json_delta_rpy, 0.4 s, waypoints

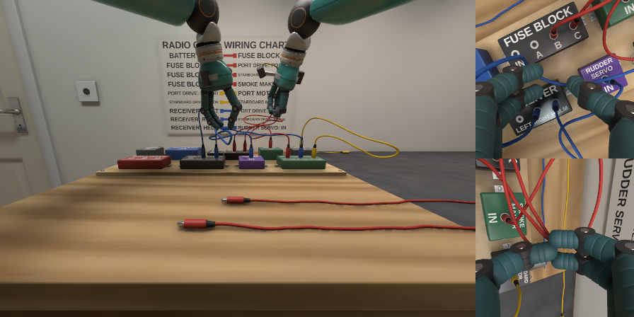R 722 -116 151, 50 14 -85, 86 6 51, 0, tips 0 -6 129, 12 3 130, -12 4 130. L 640 38 123, 30 -15 -94, -48 -88 -1, 22, tips 0 20 145, 12 -19 146, -12 -19 146. Base. Head 0 13. Camera 190 0 123, 98 0 -22, 0 -100 0

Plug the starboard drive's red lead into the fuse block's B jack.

{"right": {"position": {"x": 6.9, "y": -6.9, "z": -1.9}, "rotation": {"roll": -8.0, "pitch": -3.2, "yaw": 15.3}, "thumb": {"thumb_x": 0.0, "thumb_y": 4.0, "thumb_z": -2.7}, "index": {"index_x": 0.0, "index_y": -2.1, "index_z": -1.4}, "middle": {"middle_x": 0.0, "middle_y": -3.1, "middle_z": -1.7}}, "left": {"position": {"x": 0.1, "y": -0.1, "z": -0.1}, "thumb": {"thumb_x": 0.0, "thumb_y": 0.5, "thumb_z": -0.1}, "index": {"index_x": 0.0, "index_y": 0.3, "index_z": -0.3}, "middle": {"middle_x": 0.0, "middle_y": -0.3, "middle_z": 0.0}}, "base": {"forward": -0.1, "left": 0.1, "turn_left": 0.0}}
